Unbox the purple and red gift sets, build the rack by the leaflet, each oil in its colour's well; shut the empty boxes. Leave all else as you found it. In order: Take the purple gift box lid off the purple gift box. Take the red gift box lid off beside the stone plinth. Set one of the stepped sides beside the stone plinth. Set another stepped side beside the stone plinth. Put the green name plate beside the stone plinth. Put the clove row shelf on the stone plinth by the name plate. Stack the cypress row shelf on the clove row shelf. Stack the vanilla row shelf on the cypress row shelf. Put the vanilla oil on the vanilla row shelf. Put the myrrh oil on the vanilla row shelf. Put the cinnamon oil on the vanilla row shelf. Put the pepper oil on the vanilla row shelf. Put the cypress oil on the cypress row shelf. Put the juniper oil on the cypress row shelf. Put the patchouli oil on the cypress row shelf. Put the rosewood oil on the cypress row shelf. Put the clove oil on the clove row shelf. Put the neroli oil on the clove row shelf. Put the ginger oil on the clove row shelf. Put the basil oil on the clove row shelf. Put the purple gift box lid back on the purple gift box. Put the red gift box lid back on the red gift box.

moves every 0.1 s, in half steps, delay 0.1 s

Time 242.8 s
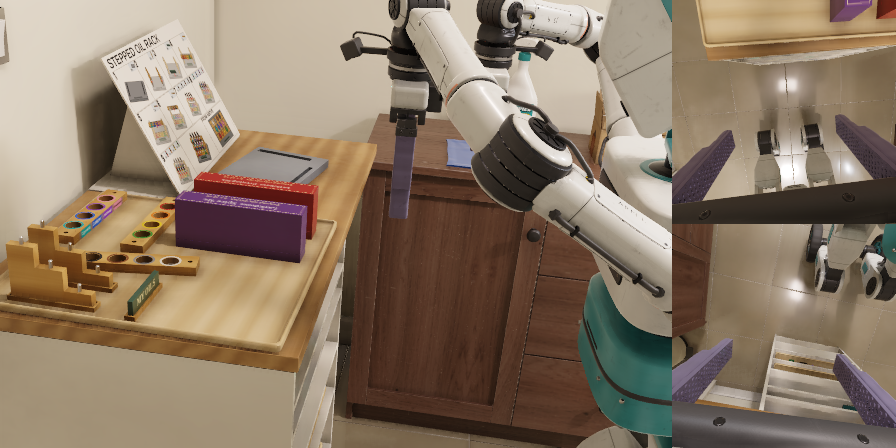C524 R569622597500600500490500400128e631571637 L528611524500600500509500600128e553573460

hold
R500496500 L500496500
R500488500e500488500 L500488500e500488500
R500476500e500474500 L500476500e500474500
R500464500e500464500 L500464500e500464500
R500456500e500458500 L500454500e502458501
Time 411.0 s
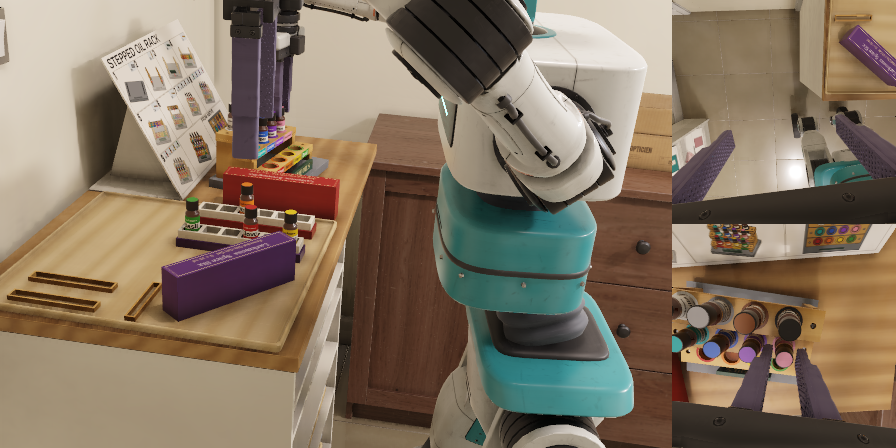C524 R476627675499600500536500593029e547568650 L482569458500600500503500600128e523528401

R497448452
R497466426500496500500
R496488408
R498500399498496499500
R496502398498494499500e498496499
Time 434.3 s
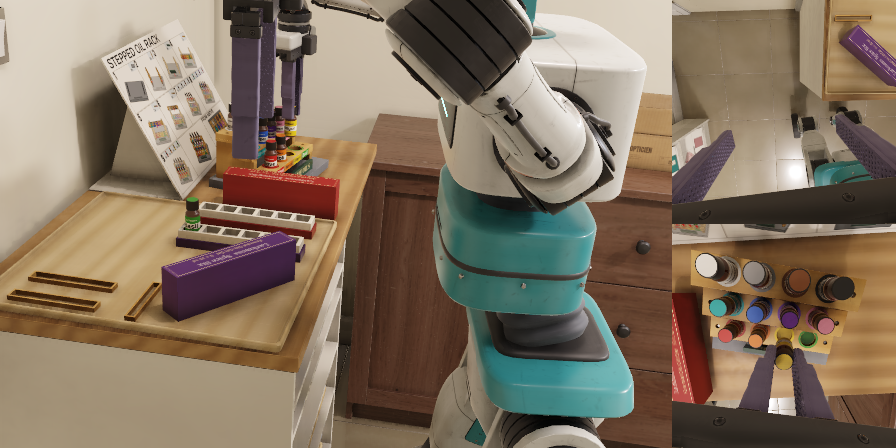C524 R482626661500600500535500594021e556569652 L482569458500600500503500600128e523528401

R498520499
R498506499
hold
hold
R500502500
R500506500
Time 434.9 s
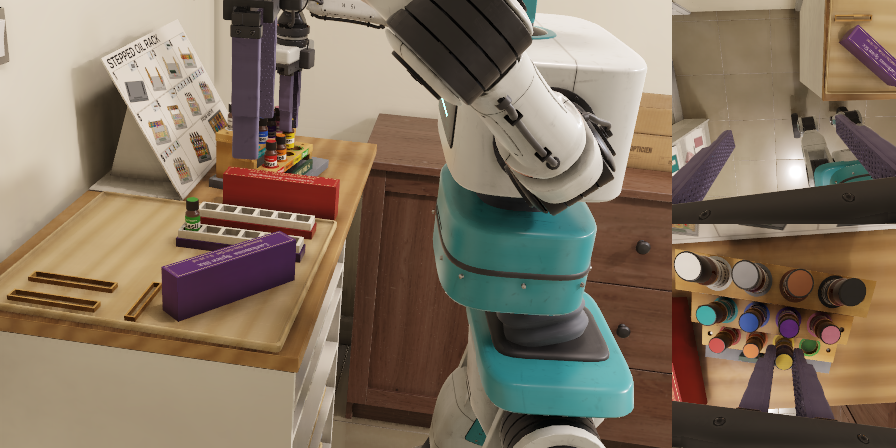C524 R482632661500600500536500593021e556569652 L482569458500600500503500600128e523528401

R501510498
R501512498
R500510500
R498510499
R498510499
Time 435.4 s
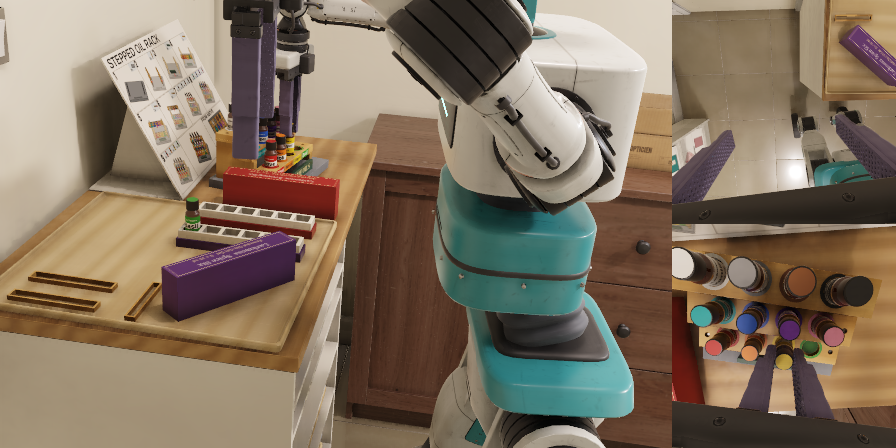C524 R482634661500600500536500593021e556570652 L482569458500600500503500600128e523528401

R500512500
R500512500
R500510500
R500506500
hold
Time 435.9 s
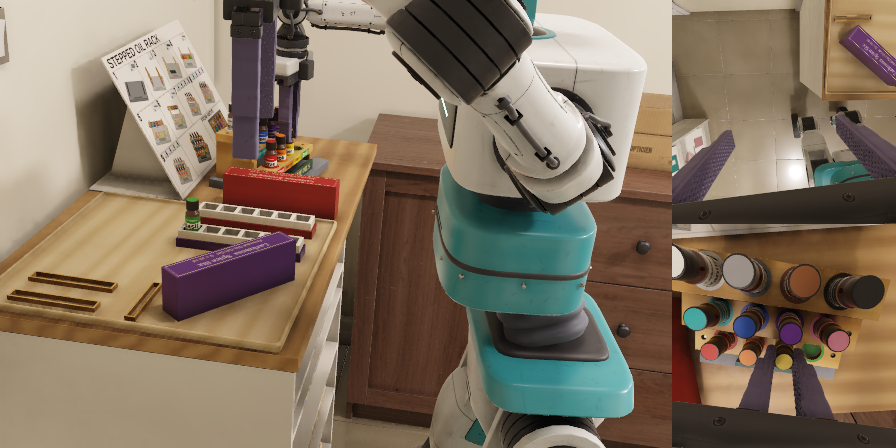C524 R481637661500600500536500593021e556570652 L482569458500600500503500600128e523528401

hold
R500502500500500500515
R500500500500500500508
hold
hold
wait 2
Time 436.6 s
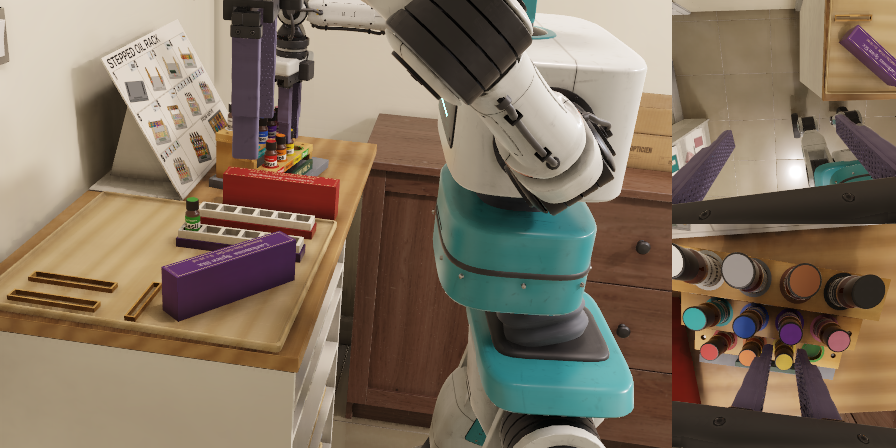C524 R482637661500600500536500593029e556570652 L482569458500600500503500600128e523528401

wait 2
R500482500
R500464497500498500511
R494446482
R484440462500498500500e484484498 Le501500498
R474458436500496500500
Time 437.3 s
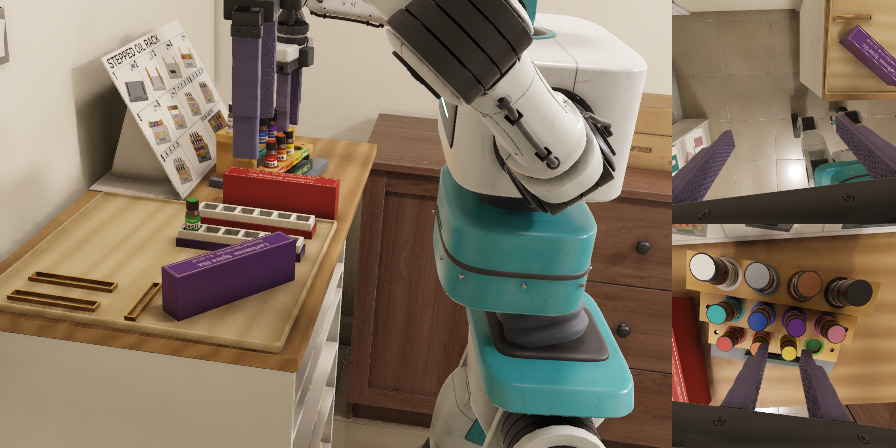C524 R480628658499600500535500594040e556569652 L482569458500600500503500600128e523528401

R465480414500494500500
R463496405
R461498404500494500500
R461500404500494500500
R461500404498494499500
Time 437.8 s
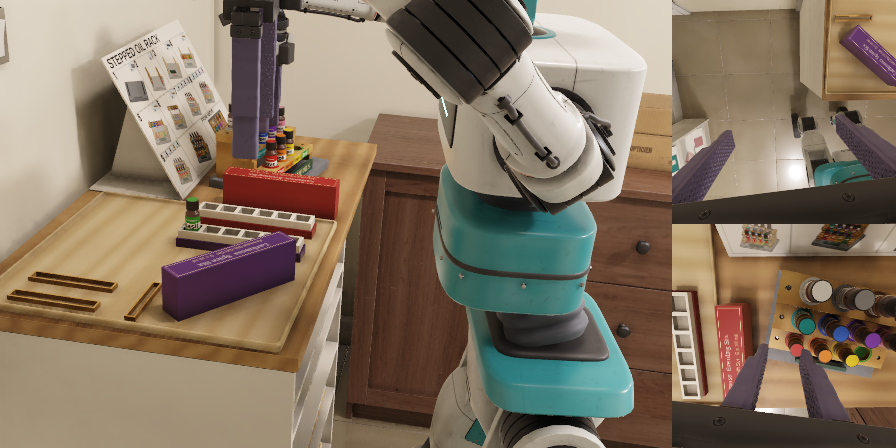C524 R471624634499600501530499596040e546567650 L482569458500600500503500600128e523528401

R461498404498494499500
R461498404499494502500
R463498405499494502500
R463498405497494500500e434490464
R461498404498494499500e435490459
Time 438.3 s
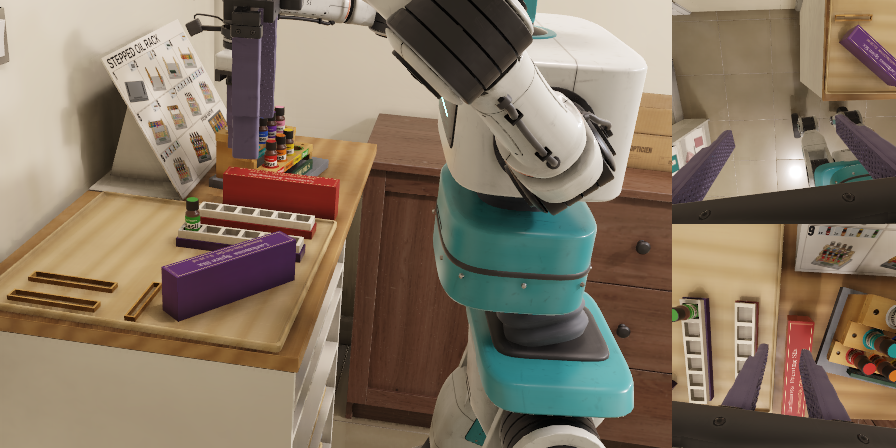C524 R461624608500600501524500597040e529566643 L482569458500600500503500600128e523528401

R461498404500494500500e433492453
R461500404499494502500e437496451
R462498406499494502500e441494446
R465502412499494502500
R469506420
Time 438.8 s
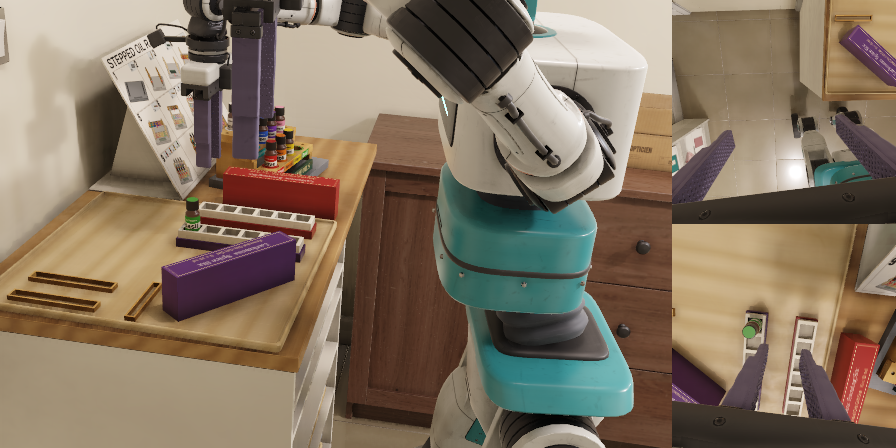C524 R451623581500600500519500598040e511564629 L482569458500600500503500600128e523528401

R478514444500498500500
R488522470500498500500
R496516489
R498506499
hold
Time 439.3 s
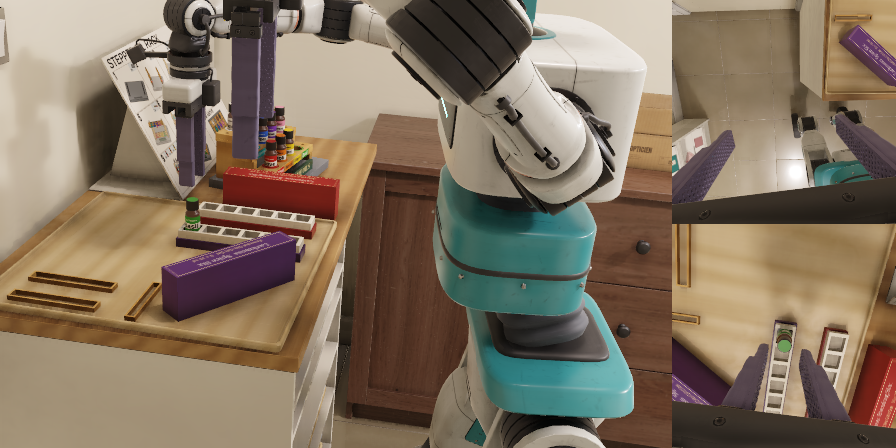C524 R447627570500600500517500599040e503565619 L482569458500600500503500600128e523528401

hold
R499516502499498502500
R500534503
R502548501
R500552500
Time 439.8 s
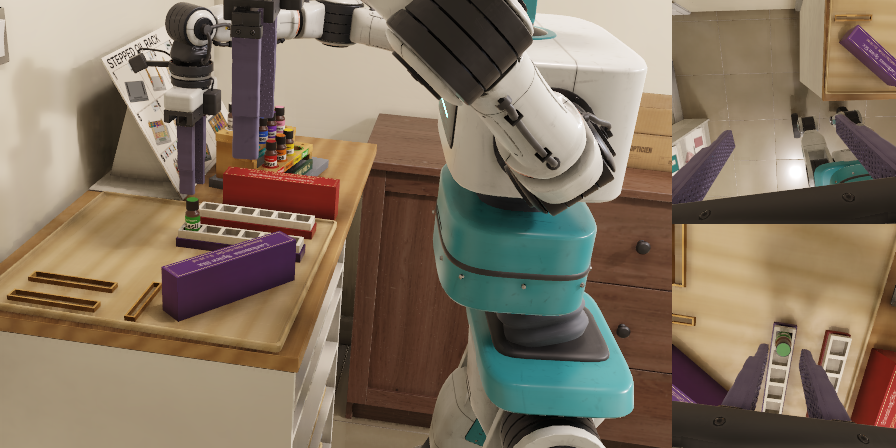C524 R446632571500600500516500599040e503567620 L482569458500600500503500600128e523528401

R500546500
R500532500
R500516500
hold
hold
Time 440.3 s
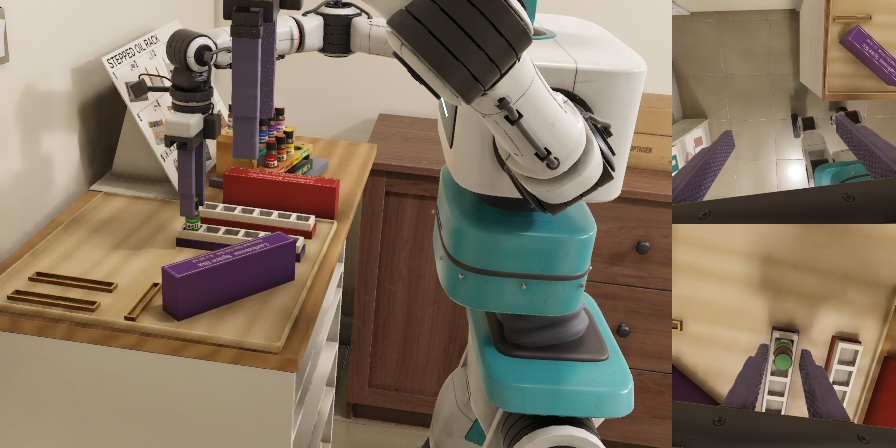C524 R446641571500600500516500599040e503571620 L482569458500600500503500600128e523528401

R500500500500500500469
hold
hold
hold
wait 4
R502482501
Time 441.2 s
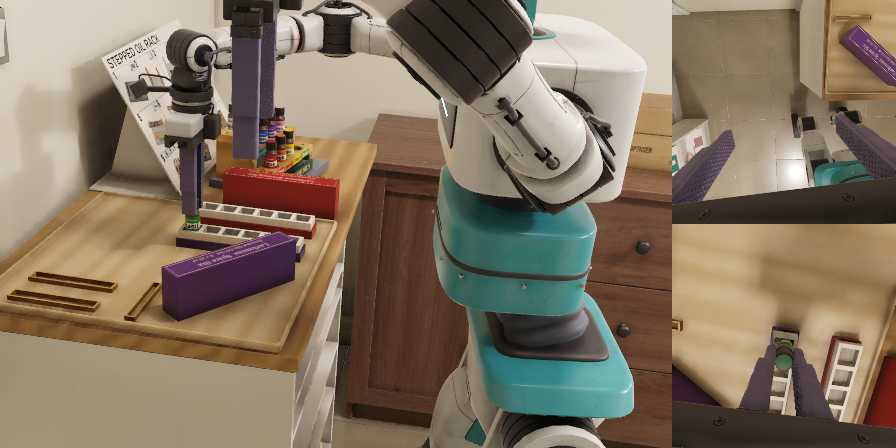C524 R446641571499600500516501599020e503571621 L482569458500600500503500600128e523528401

R504464508
R513454533500502500500
R523454561500504500500
R533460582500504500500
R537468592500506500500
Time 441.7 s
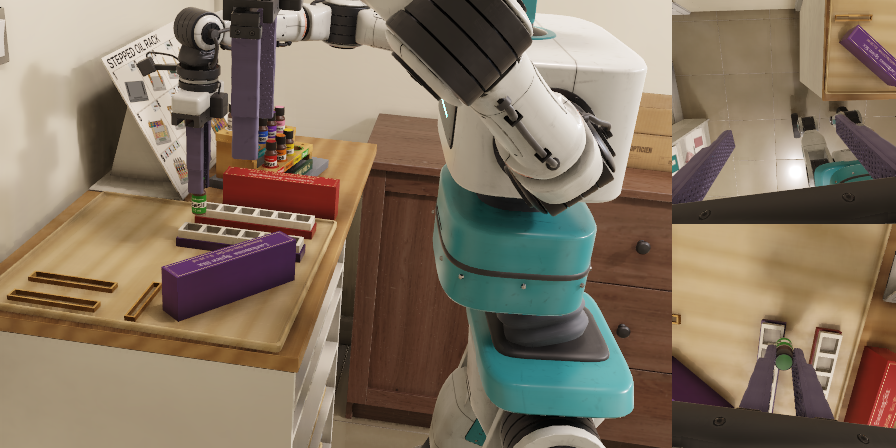C524 R449632578499600500518501598020e508568626 L482569457500600500503500600128e523528401

R538472594500506497500
R537472595500506497500e564486548
R537474595501506498500
R539474596
R538474594501504498500
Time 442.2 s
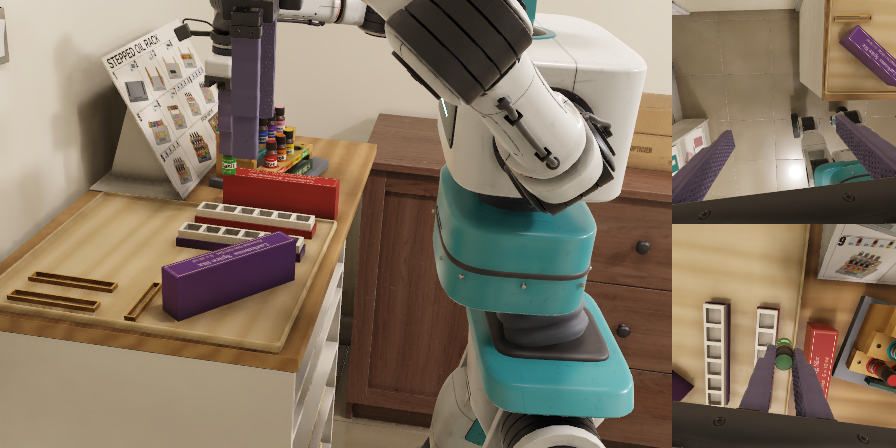C524 R459624604499600499523501597020e525565641 L482569458500600500503500600128e523528401

R538472594501506498500
R537472595500506500500
R537474595500506500500
R539480596501506498500
R538486598503506500500
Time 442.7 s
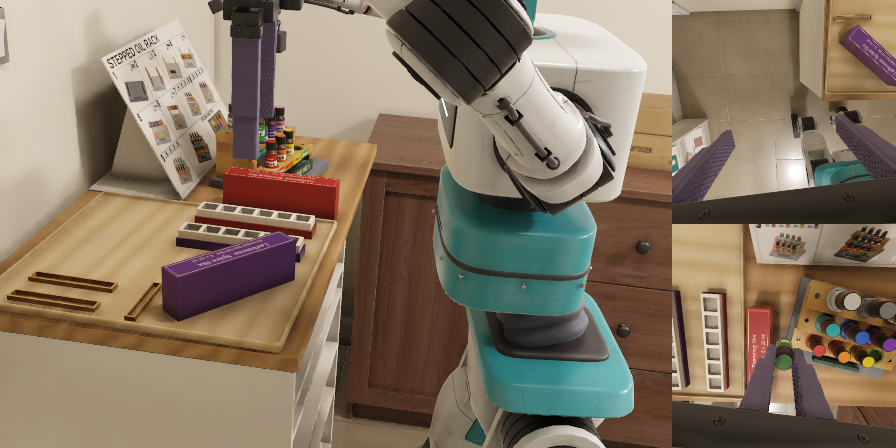C524 R470616631499600499527501596020e541565648 L482569458500600500503500600128e523528401

R539494599503506500500
R540500598501506498500
R539506596501506498500
R536512594503506500500
R529528576
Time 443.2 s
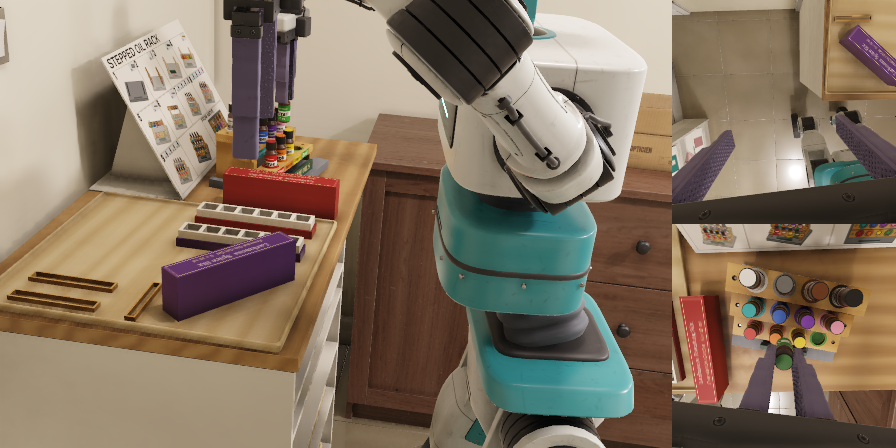C524 R480615658500600499533500594020e553567651 L482569458500600500503500600128e523528401

R522544556500502500500
R513552533500502500500
R505552514
R500544503
R500534500
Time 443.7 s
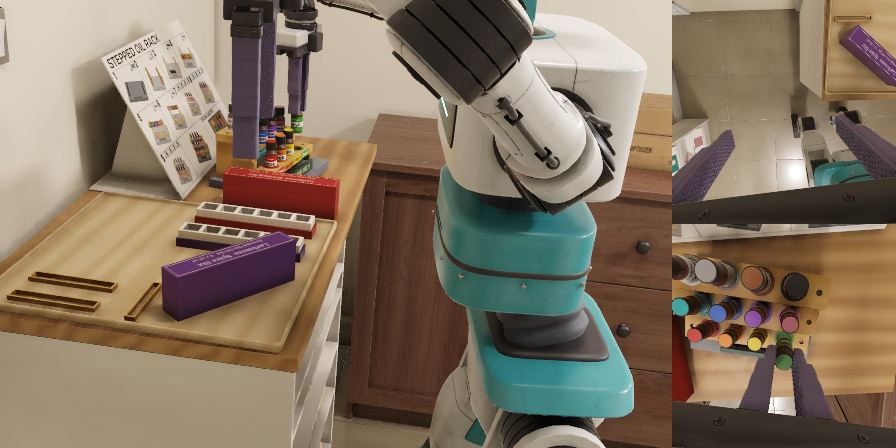C524 R485627671500600500535500594020e557569652 L482569458500600500503500600128e523528401

R500520500
hold
hold
hold
R500502500
R500506500
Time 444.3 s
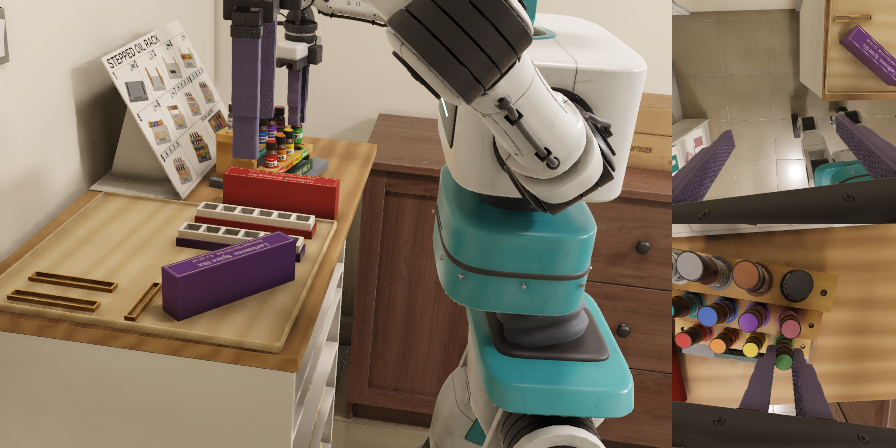C524 R485632671500600500535500594020e558569652 L482569458500600500503500600128e523528401

R501510498
R501510498
R500510500
R500510500
R500512500
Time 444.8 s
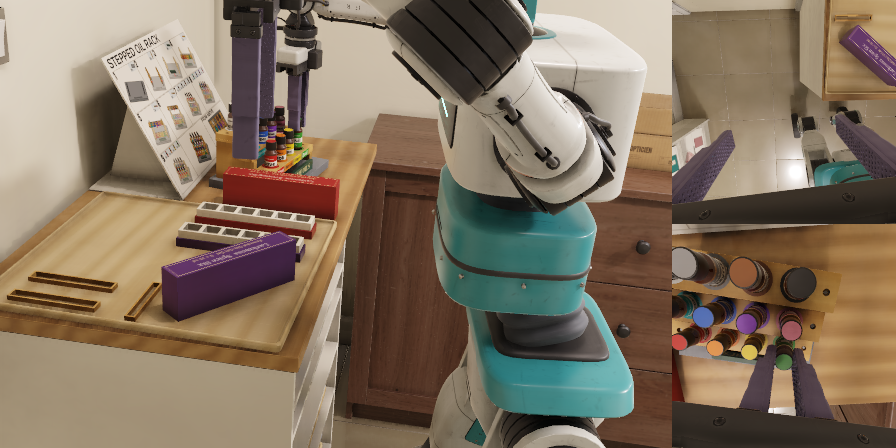C524 R485634671500600500535500594020e558569652 L482569458500600500503500600128e523528401

R500512500502500501500
R500510500
R500508500
R500508500
hold
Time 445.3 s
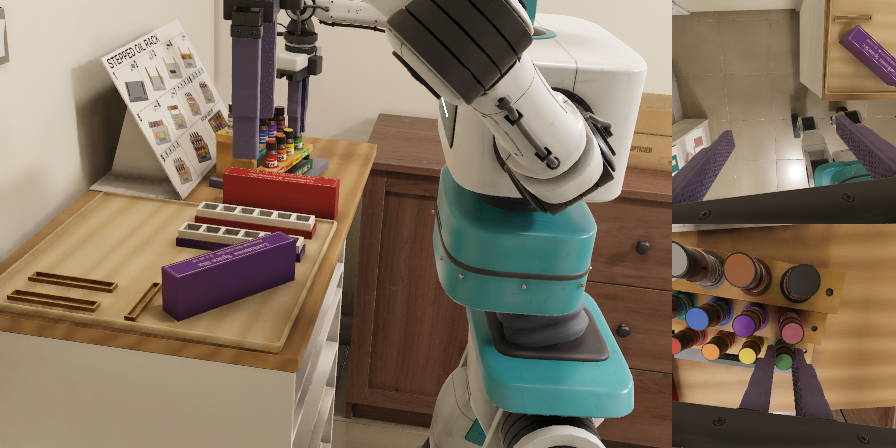C524 R485637671500600501535500594020e558570652 L482569458500600500503500600128e523528401

hold
R500502500500500500515
R500500500500500500509
hold
hold
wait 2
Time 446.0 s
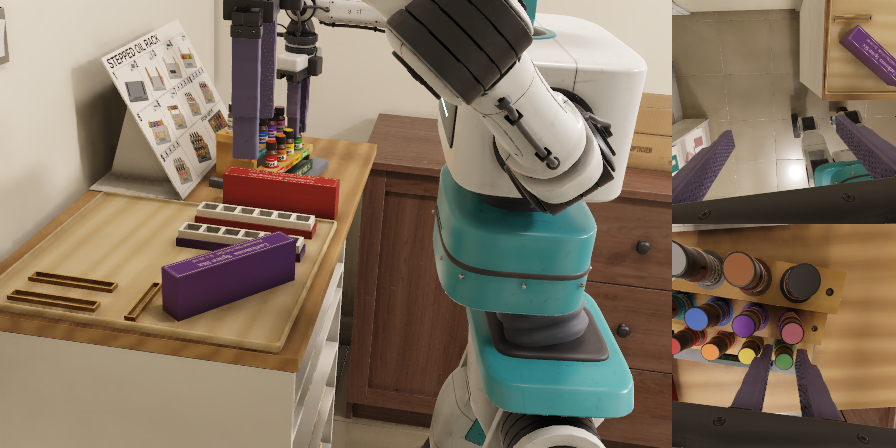C524 R485637671499600501535500594029e559570652 L482569458500600500503500600128e523528401

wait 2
R500482500
R498462496500500500535
R496444479500496500500
R492440455498490499500
R488458427498484499500
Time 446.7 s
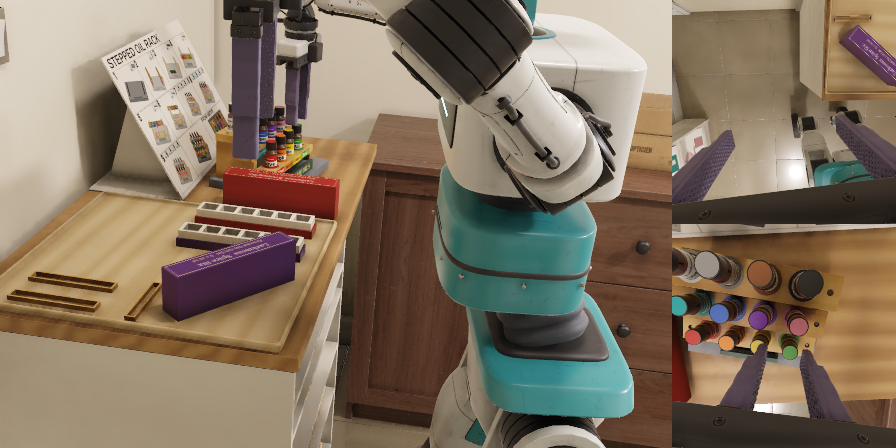C524 R485628668499600501533500594053e559569652 L482569458500600500503500600128e523528401

R484484404500480500500
R483498395500478500500e487494497
R483498392498478499500e480492497
R483498392498478499500e471492495 Le501498498
R483500392498476499500
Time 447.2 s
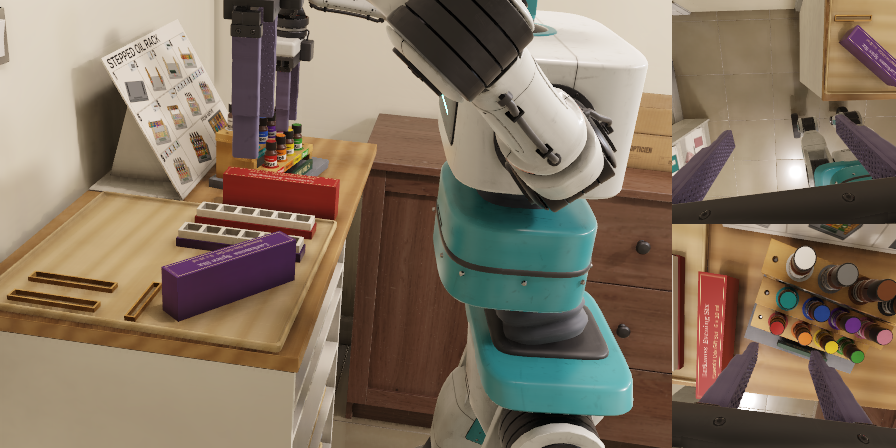C524 R481624641499600501514499599064e555568652 L482569458500600500503500600128e523527401

R481498394498476499500
R483498395498478499500
R484498394497478500500
R483500392497476500500e442490480
R481498394500476500500e437484476
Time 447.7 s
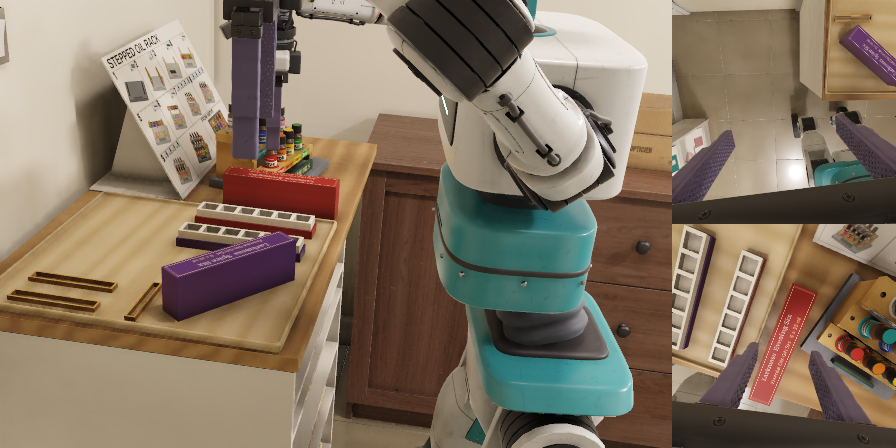C524 R476624611500600500492500600064e543567649 L482569458500600500503500600128e523527401

R481496394500478500500
R483498395498478499500
R484500394497478500500
R483498395499478502500
R481498394500476500500
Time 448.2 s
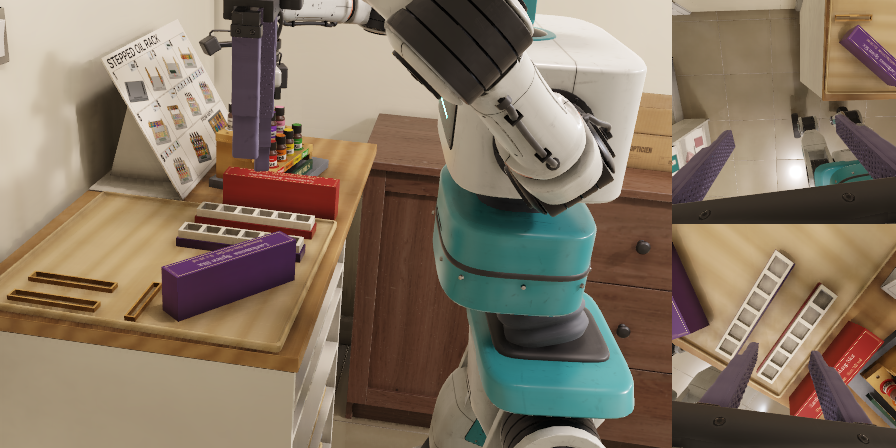C524 R472623582500600501470499596064e523564639 L482569458500600500503500600128e523528401

R483498392498476499500
R483498392497478500500
R483498395499478502500
R483498395499476502500e444488423
R481498394499476502500
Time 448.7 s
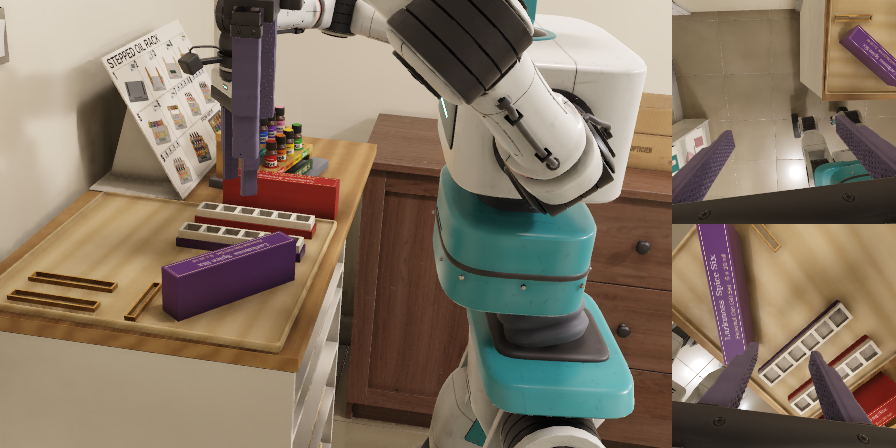C524 R467623553500600501450499587064e504562620 L482569458500600500503500600128e523528401

R483498395499478502500
R484502401498480499500
R485506409497480500500
R488516437499486502500
R493522467499494502500
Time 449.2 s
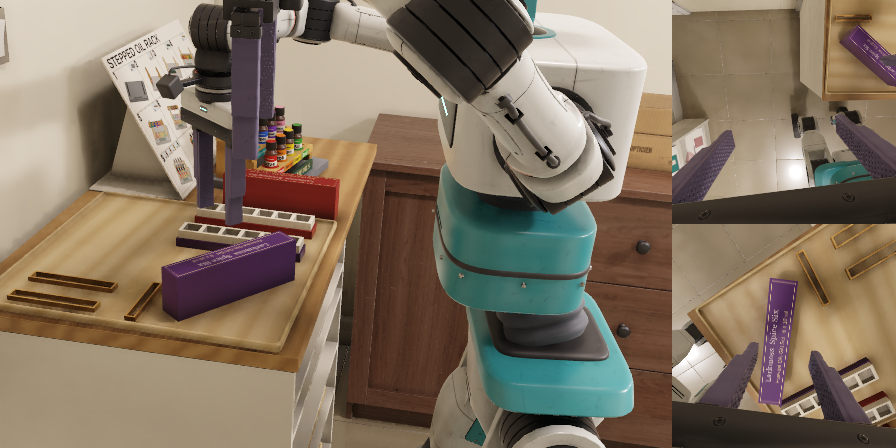C524 R463623526501600500433500575064e492561597 L482569458500600500503500600128e523528401

R497516488499498502500
hold
hold
hold
R508514509
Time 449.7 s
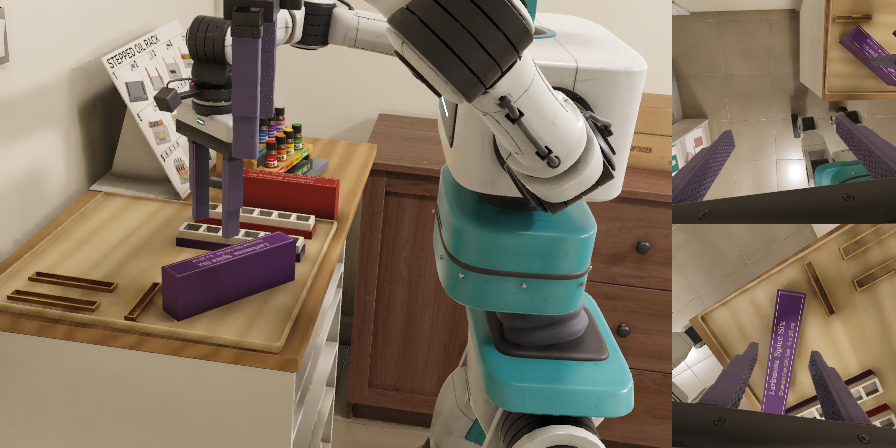C524 R463626523500600500432500574064e491563593 L482569458500600500503500600128e523528401

R518532516
R524556521
R527574524
R518578516
R506572505
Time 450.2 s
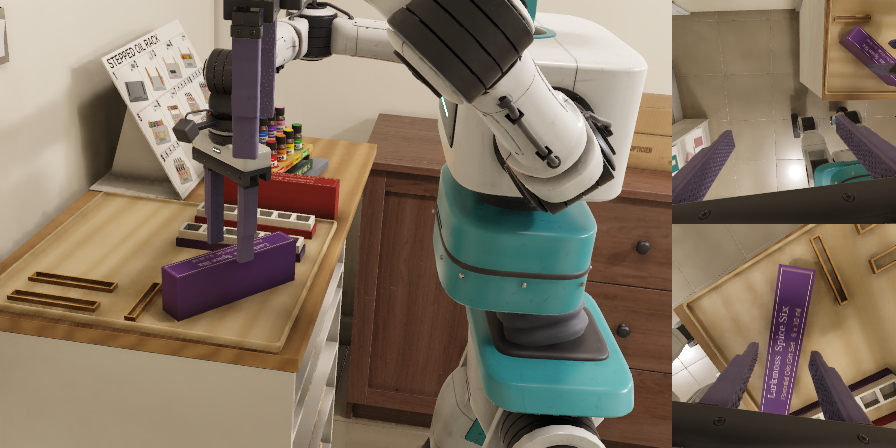C524 R468640528500600500432500574064e492568598 L482569458500600500503500600128e523528401

R500556500
R500538500
R500518500
hold
hold
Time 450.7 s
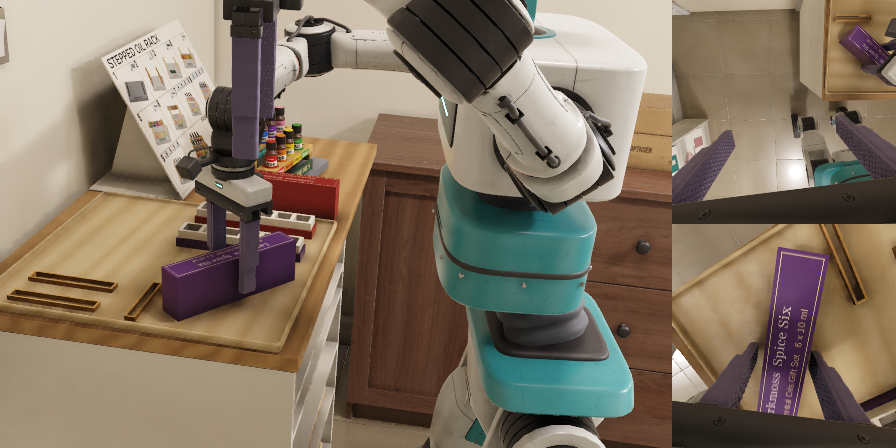C524 R468651528500600500432500574064e493575599 L482569458500600500503500600128e523528401

R500498500500500500464
hold
R500500500
hold
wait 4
R499484502500502500500
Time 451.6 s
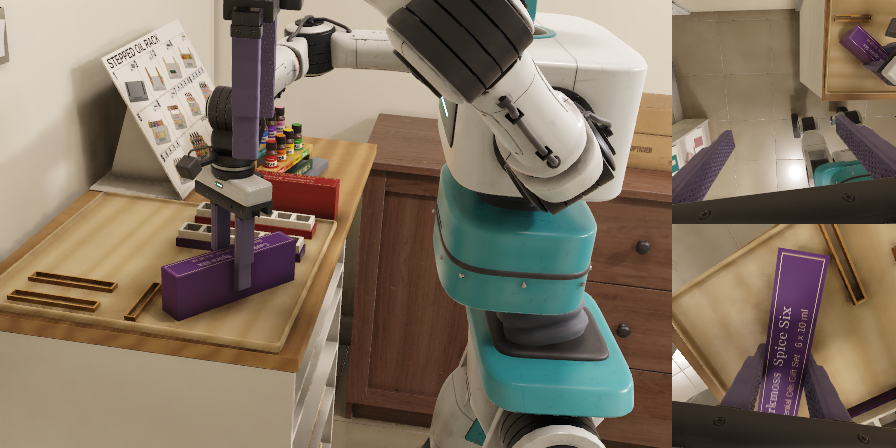C524 R468651528500600500432500574041e493575599 L482569458500600500503500600128e523528401

R498470509500508500500
R497466520500526500500
R495470532498542499500
R494476541500552500500
R493482545500556500500
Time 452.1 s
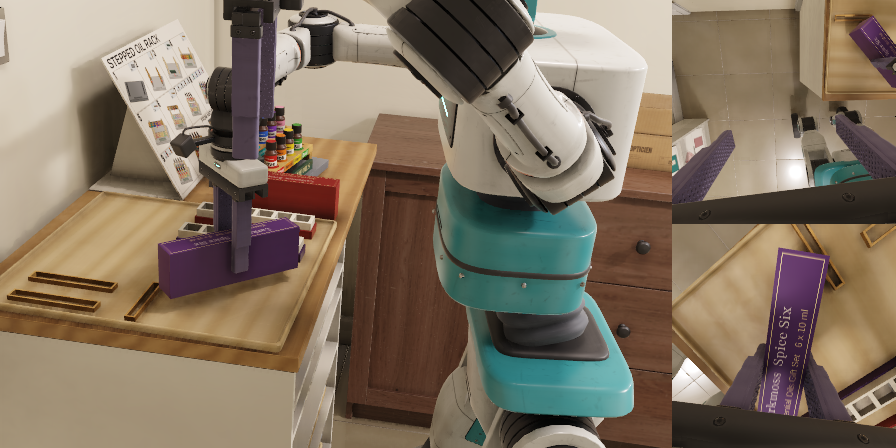C524 R467644532500600500447500585041e494572603 L482569458500600500503500600128e523528401

R493486545500556500500
R493486545501554498500e515486532
R492486542501552498500
R493486538500548500500
R496490528500534500500
